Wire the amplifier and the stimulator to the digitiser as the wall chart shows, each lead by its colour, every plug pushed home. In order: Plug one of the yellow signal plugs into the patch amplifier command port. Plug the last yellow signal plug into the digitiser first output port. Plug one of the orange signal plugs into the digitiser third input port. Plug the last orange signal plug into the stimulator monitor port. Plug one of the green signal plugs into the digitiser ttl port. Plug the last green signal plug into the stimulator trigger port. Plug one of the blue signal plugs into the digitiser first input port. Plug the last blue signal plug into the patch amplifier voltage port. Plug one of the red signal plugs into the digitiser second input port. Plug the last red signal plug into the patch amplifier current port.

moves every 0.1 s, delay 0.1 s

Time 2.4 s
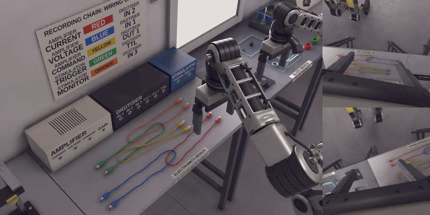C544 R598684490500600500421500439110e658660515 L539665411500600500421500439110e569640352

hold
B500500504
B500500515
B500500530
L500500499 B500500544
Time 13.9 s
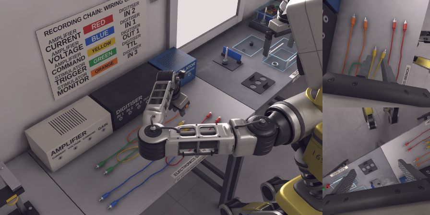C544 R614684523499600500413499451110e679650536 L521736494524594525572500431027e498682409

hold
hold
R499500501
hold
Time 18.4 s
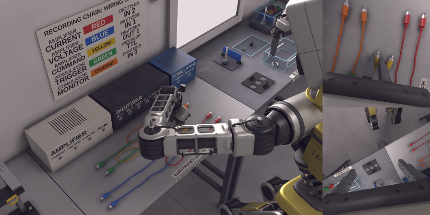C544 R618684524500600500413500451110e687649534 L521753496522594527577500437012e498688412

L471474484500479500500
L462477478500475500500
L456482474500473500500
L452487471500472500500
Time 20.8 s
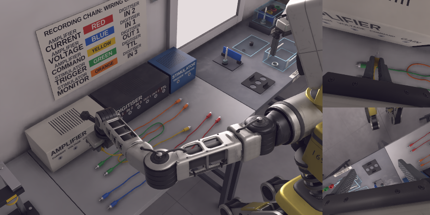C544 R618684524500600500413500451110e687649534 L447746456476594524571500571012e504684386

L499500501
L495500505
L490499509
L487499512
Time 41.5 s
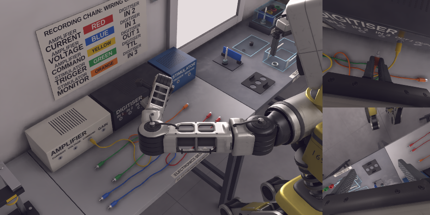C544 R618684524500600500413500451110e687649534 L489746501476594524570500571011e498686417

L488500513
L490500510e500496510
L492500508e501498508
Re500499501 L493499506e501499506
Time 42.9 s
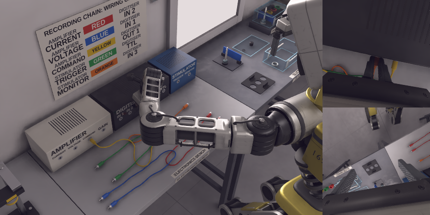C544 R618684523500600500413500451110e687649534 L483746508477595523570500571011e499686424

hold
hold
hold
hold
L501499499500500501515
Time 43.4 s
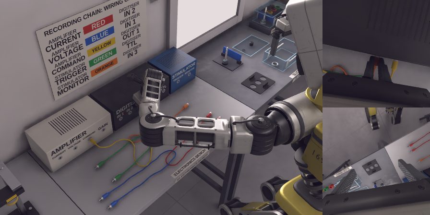C544 R618684524500600500413500451110e687649534 L483746508476594524570500571011e499686423

hold
L501498499500500500500
hold
L501496498
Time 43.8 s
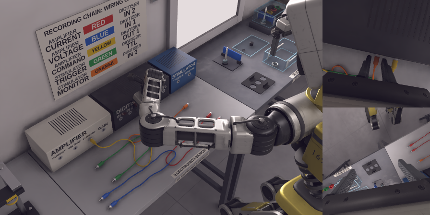C544 R618684524500600500413500451110e687649534 L483746508476594524570500571026e499685423

L504487495
L511478494500503500500
L518475496500510500500
L523479500500516500500
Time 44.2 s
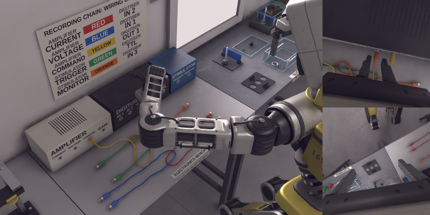C544 R618684524500600500413500451110e687649534 L487738506477594526575500566026e498683419

L524487503500520500500
L524494507500523500500
L523498509500525500500
L524500510500525500500
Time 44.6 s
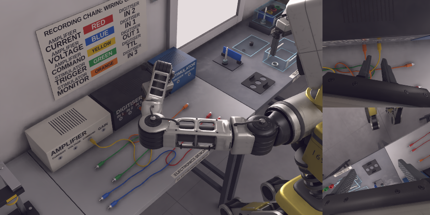C544 R618684524500600500413500451110e687649534 L498734508487594531592500539026e498682419

L524500510500525500500
L525502510500526500500
L525504510500526500500
L525505510500526500500e501500511
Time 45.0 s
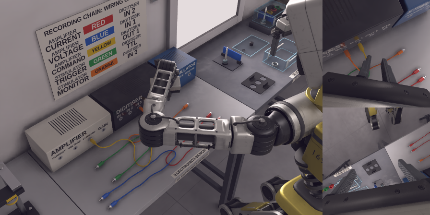C544 R618684524500600500413500451110e687649534 L508735512499594534600501501026e498683422

L525506510500526500500e501500511
L524507509500525500500
L524508509500525500500
L523507509500524500500
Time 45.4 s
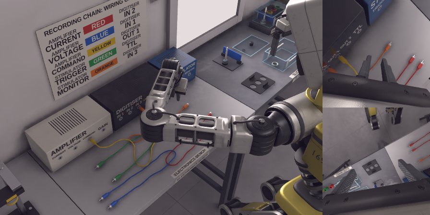C544 R618684524500600500413500451110e687649534 L519738516512594532593501464026e499684428

L520507508500522500500
L517507507500518500500
L513506505500513500500
L508503503500508500500
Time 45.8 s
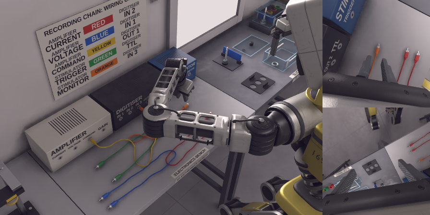C544 R618684524500600500413500451110e687649534 L526741519520594528580501440026e501686434

hold
L500500500500501499500
hold
L500500500500500500500
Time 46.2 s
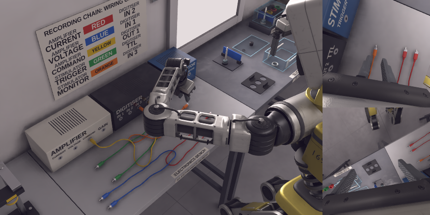C544 R618684524500600500413500451110e687649534 L527741520521594527578500437026e501687434

L501505502
L502513505
L503523508500501500500
L504529509
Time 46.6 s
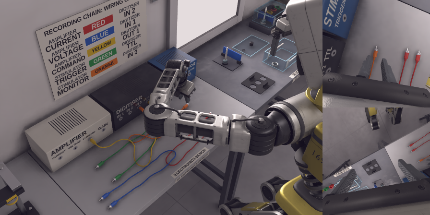C544 R618684524500600500413500451110e687649534 L528746522521594527578500437026e502689436

L504530508500501500500
L503525505
L502516502
L501507501
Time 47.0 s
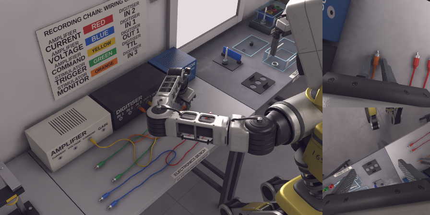C544 R618684524500600500413500451110e687649534 L529757524522594526577500436026e503694440

hold
L500501500500500500473
hold
hold
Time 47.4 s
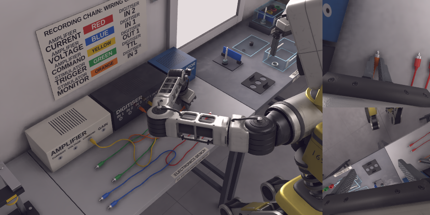C544 R618684523500600500413500451110e687649534 L529757524522594526577500436012e503694440

hold
hold
hold
hold
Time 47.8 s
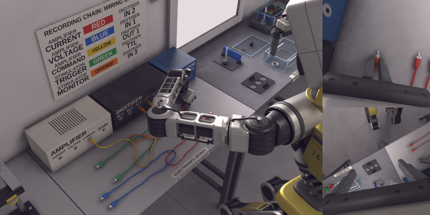C544 R618684524500600500413500451110e687649534 L529757524522594526577500436012e503694440

hold
L500490502500496500500
L501478505500492500500
L504466509500487500500e499481503
L507462511500481500500
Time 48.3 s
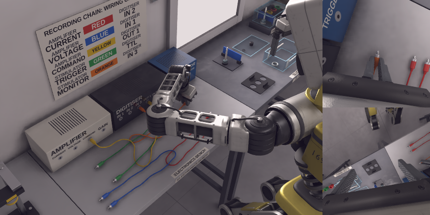C544 R618684524500600500413500451110e687649534 L530749526519594529584500445012e503690440

L509466514500477500500
L510475515500474500500
L511484516500473500500
L511489516500472500500
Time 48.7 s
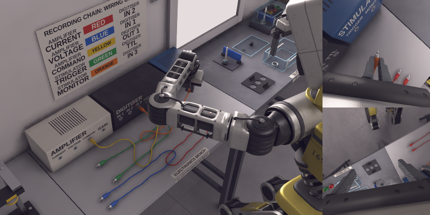C544 R618684524500600500413500451110e687649534 L534737532507594534598500479012e505683446

L511494516500472500500
L511497516500472500500
L511500516500472500500
L511502517500472500500
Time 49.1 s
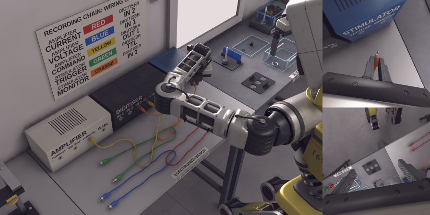C544 R618684524500600500413500451110e687649534 L539736539493594533598500520012e511682456

L511506520501472500500
L511511523501473500500
L510516524500475500500
L508519524500478500500
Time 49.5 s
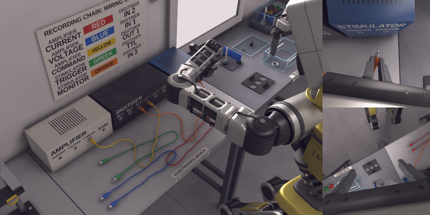C544 R618684524500600500413500451110e687649534 L543740548481594528582500557012e521683469

L506518521500483500500
L504515516501489501500
L502508508501494501500
hold
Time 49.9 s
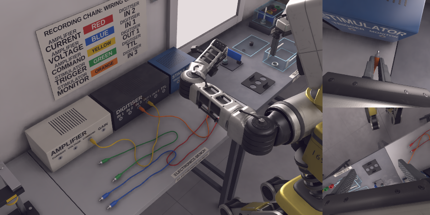C544 R618684524500600500413500451110e687649534 L545746555475594524570500571012e530687476

L500500500
hold
hold
hold
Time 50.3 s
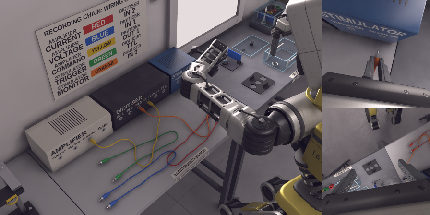C544 R618684524500600500413500451110e687649534 L545746555475594524570500571012e530687476

hold
L495500505500501499500
L491499510
L489499512
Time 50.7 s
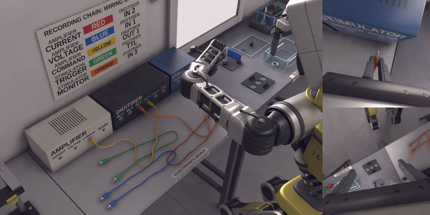C544 R618684524500600500413500451110e687649534 L543746557476594524571500571012e531687477

L488500512
L489500510
L492500508500500500500
L494500507
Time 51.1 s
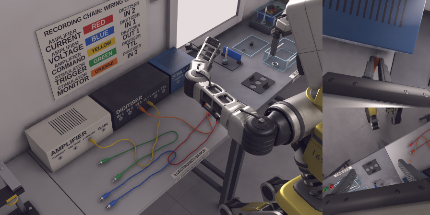C544 R618684524500600500413500451110e687649534 L539746562476594524571500571012e534687479

L494500506
L493500507
L492500508
L492500507
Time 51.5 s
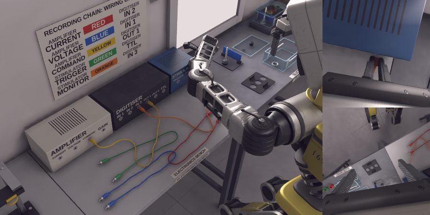C544 R619684523500600500413500451110e687649534 L537746563477594523571500571012e537688480

L495500505
hold
hold
hold
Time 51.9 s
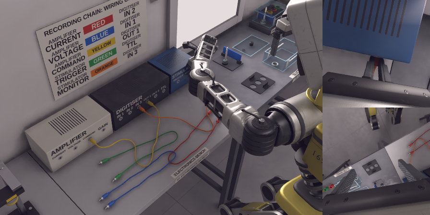C544 R619684523500600500413500451110e687649534 L537746563477595523571500571012e538688480

hold
hold
L498500502
L500500500
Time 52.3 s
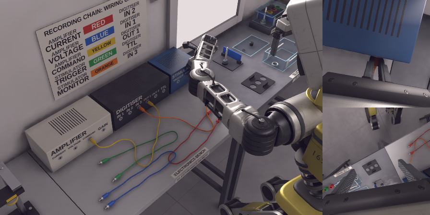C544 R618684523500600500413500451110e687649534 L537746563476594523571500571012e537688480

L501500499
hold
hold
hold
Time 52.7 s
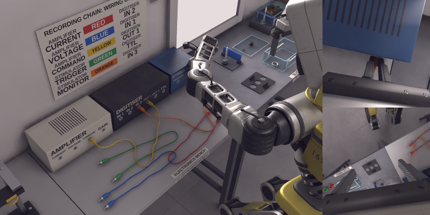C544 R618684524500600500413500451110e687649534 L537746563476594524571500571012e536688480

hold
hold
hold
L501500499499500500515
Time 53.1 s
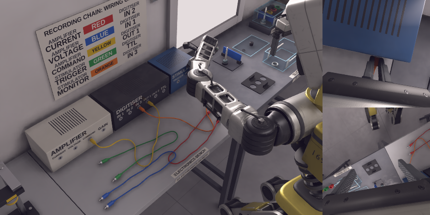C544 R618684524500600500413500451110e687649534 L537746563476594524571500571012e536688480

hold
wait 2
L500499500
L503491497
L506481492
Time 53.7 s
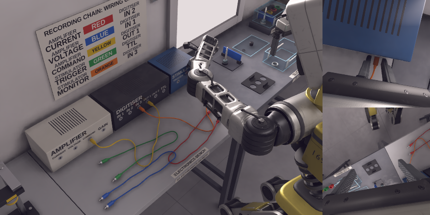C544 R618684524500600500413500451110e687649534 L538746563476594523571501571027e536687480

L501475480500495500500
L493475468500490500500
L484482458500486499500
L476491452500483499500e464489468
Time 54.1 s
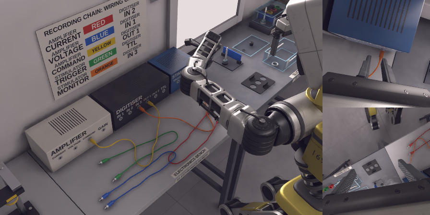C544 R618684524500600500413500451110e687649534 L537736553474594522564500577027e524681472

L471498449499481500500e466492465
L469500448499481500500
L469500448499480500500
L469501447499480500500
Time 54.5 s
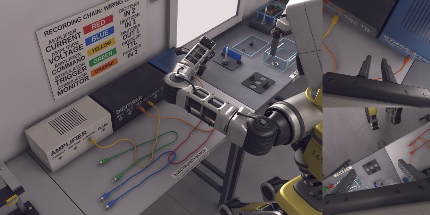C544 R618684524500600500413500451110e687649534 L525734531469594514541500591027e511679456

L469500447499480500500
L468500447500480500500
L467500446500479500500
L467500445499479500500
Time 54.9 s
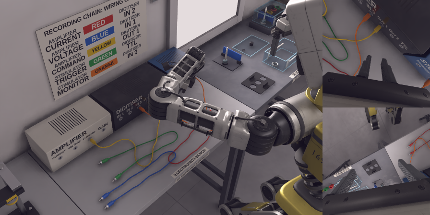C544 R618684524500600500413500451110e687649534 L512734509466594505513499599027e502680437

L467500444499479500500
L467500444499479500500
L467500444499478500500
L467500443499478500500
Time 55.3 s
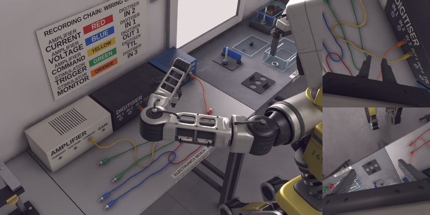C544 R618684524500600500413500451110e687649534 L497734485467594494482500598027e498681416

L467500443500478500500
L467501443500479500500
L466504443499479500500
L467507444499479500500
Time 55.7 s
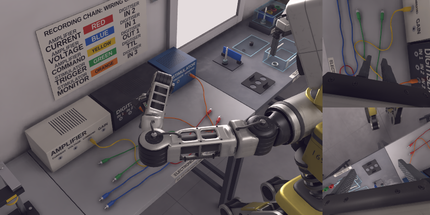C544 R618684524500600500413500451110e687649534 L483734461470594484452500588027e501682395

L470510449499480500500
L474512455500483500500
L480512465500487500500
L486510476500491501500
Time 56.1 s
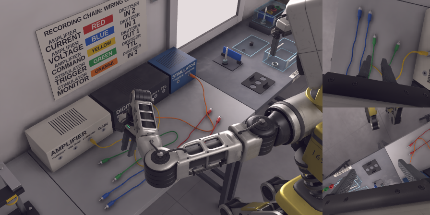C544 R618684524500600500413500451110e687649534 L471739440477594476429500571027e505683383

L492505487499495501500
hold
L500500500
hold
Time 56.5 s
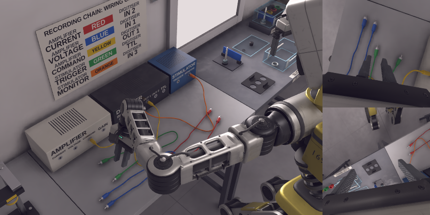C544 R618684524500600500413500451110e687649534 L468741435477594474425500566027e506683382

hold
hold
L497508497
L495518494
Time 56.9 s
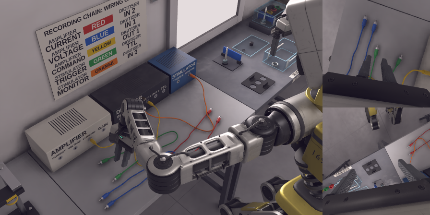C544 R618684524500600500413500451110e687649534 L468742435477594474425500566027e506683382

L493527491501500500500
L493531491
L495528493
L497521497
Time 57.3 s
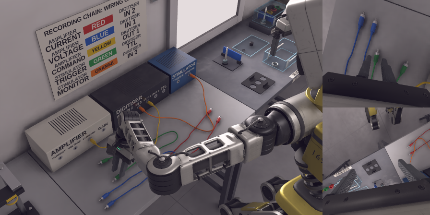C544 R618684524500600500413500451110e687649534 L465753431477594474425500566027e506683381

L499511499
L500504500
hold
L500500500500500500473
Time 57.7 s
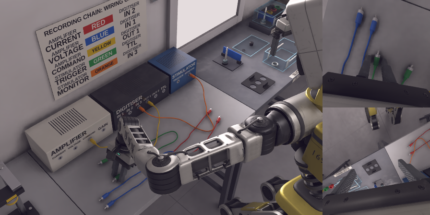C544 R618684524500600500413500451110e687649534 L465757431477594475425500566026e506684382

hold
hold
hold
hold
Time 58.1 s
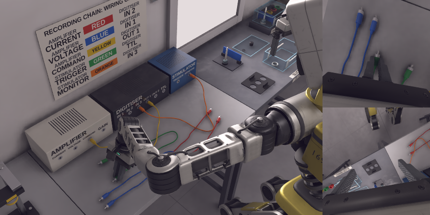C544 R618684524500600500413500451110e687649534 L465757431477594475425500566012e506684382

hold
hold
L501489503500504500500
L504477507500509500500
L510466517500515500500
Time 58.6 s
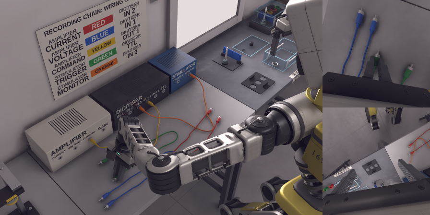C544 R618684524500600500413500451110e687649534 L465754432476594476428500569012e506683381

L516462527500520499500
L522467540500524499500
L528476550500526500500
L532485555500526500500
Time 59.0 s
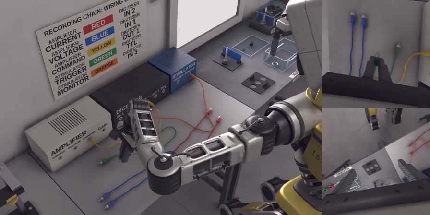C544 R618684524500600500413500451110e687649534 L473740445470594484453500588012e504683385

L534490557500525500500
L534495558500524500500
L534498558500524500500e489500546
L535499559500524500500e492498547
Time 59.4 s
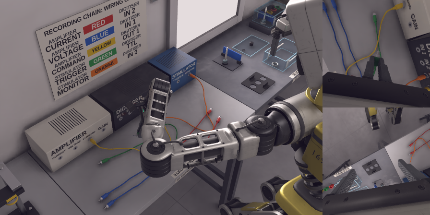C544 R618684524500600500413500451110e687649534 L487736470466594496488500599012e499684403

L535499559501525500500e496498549
L535499559501525499500
L534500559500524500500
L533505559500525500500
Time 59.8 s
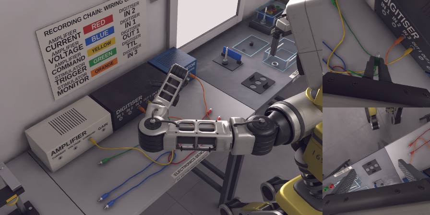C544 R618684524500600500413500451110e687649534 L502735495467594508525500597012e499683425

L530510557501527500500
L524516550501526500500
L518520542501523500500
L511520530501518500500
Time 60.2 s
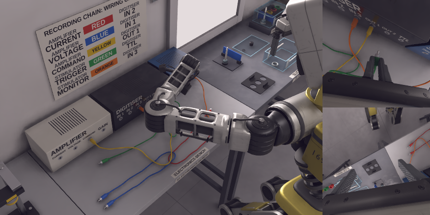C544 R618684524500600500413500451110e687649534 L514741518472594519559501581011e503687442

L505516519501512500500
L501510509501506500500
hold
hold
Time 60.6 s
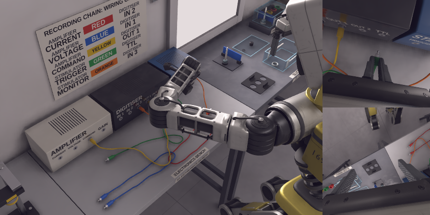C544 R618684524500600500413500451110e687649534 L517746526476594525571500571011e505689445

hold
hold
hold
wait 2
L495501505499500499500
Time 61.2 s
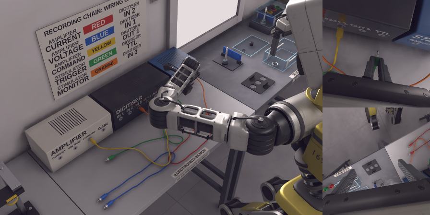C544 R618684524500600500413500451110e687649534 L517746525476594525571500571011e505689445

L490501509
L487501512
L487501513
L489500511
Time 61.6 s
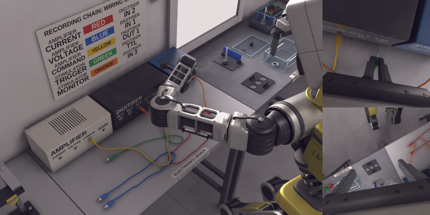C544 R618684524500600500413500451110e687649534 L512747529477594523571500571011e506689448

L492500508
L494500507
L494500506
L492500508
